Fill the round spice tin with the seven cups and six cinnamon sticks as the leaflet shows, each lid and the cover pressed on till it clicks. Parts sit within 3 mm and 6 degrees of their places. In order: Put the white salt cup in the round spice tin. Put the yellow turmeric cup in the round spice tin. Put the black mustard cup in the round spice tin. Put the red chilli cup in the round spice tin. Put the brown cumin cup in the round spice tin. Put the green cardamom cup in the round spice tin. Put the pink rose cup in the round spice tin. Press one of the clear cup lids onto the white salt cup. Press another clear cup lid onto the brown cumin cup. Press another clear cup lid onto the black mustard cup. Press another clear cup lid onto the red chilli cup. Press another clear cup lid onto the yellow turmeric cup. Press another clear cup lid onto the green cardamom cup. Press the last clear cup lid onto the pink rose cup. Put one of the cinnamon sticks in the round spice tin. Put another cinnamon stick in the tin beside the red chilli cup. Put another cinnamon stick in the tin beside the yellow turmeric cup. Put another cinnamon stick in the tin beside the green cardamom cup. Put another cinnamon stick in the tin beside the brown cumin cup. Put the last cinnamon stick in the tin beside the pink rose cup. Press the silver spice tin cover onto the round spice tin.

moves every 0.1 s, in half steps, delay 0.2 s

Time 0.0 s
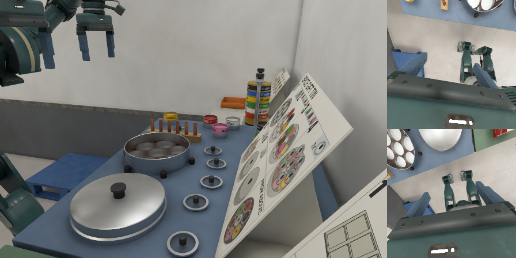C521 R417521378501600500464500407110e382480313 L426523464500600501465501406110e376481519

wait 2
L500502502
L502504504498498500500
L501506508494496499500
L503508510492496501500
L503510512492496501500
L503514512492496501500
L503518510490496501500
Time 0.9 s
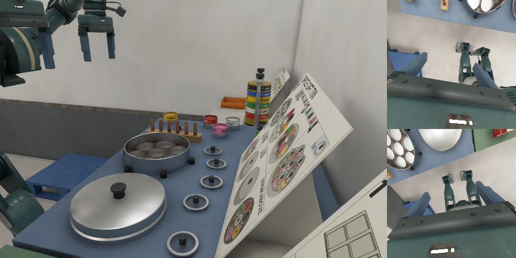C521 R417521378501600500464500407110e382480313 L426525466499600496467496406110e375487521

L505520509488498501500e500544518
L507522507488498503500e508552519
L508526503488500503500e512554516
L508528499488502503500e515552512
L507530491488504503500e517552510
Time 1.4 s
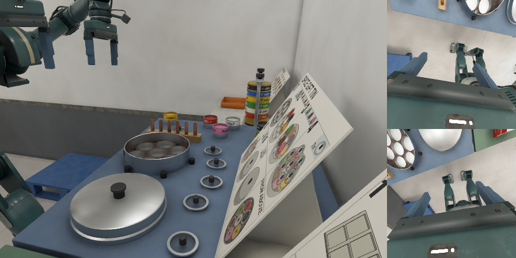C521 R417521378501600500464500407110e382480313 L427530468498599485470485406110e376499526

L510530485490506503500e526548505
L510528479492508503500e534550502
L513526475492510503500e538548498
L514524469494512501500e545540493
L514522467498514500500e548530489
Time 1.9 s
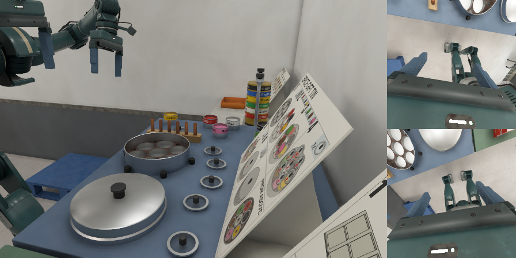C521 R417521378501600500464500407110e382480313 L430538465494597475466474410110e383512527

L512518465500516500500e548520487
L512516463502516498500e548516483
L512512465504516496500e549510479
L512510467506516497500e549506477
Re498498498 L512506469509516495500e545492479
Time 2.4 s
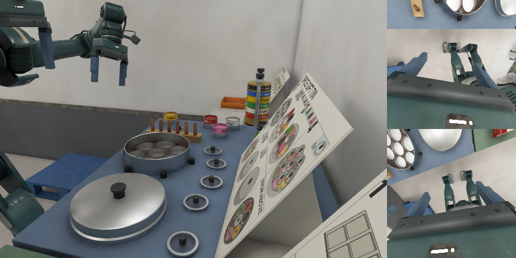C521 R417521378501600500464500407110e382480313 L434543456491596475453474415110e396518523

L511504473511514493500e539484476
L513498475515514492500e537476476
L512498481515512492500e533470476
L512498487513510493500e524476483
L509498491511508493500e518474484
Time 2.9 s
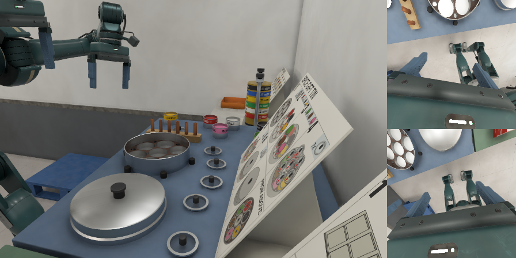C521 R417521378501600500464500407110e382480313 L437545448493599486441485420110e407514517

L507496495511506493500e516478484
L506496497511506493500
L506496497509504495500e509482491
L506496499506502497500
L504498498504502496500
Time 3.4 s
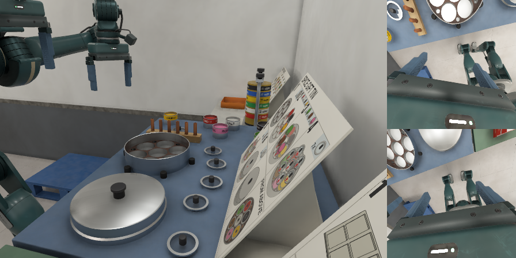C521 R417521378501600500464500407110e382480313 L439544446498600497435497424110e411508513

L502500500
hold
hold
hold
B501501500
B505505501
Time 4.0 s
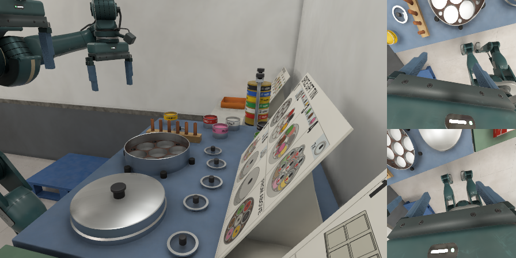C521 R417521378501600500464500407110e382480313 L440543446500600500435500424110e411507513

B509510503
B514516504
B519520505
B523524506
B526528507
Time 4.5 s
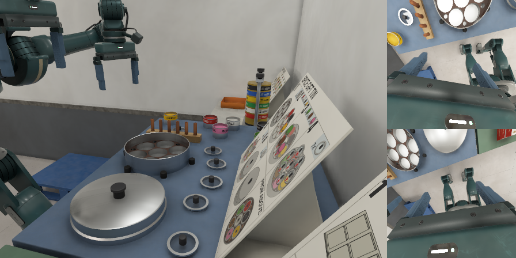C521 R423521382501600500465500406110e387480316 L445543450500600500435500424110e415507516

B528532508
B531534508
B532535509
B534537509
B534537509
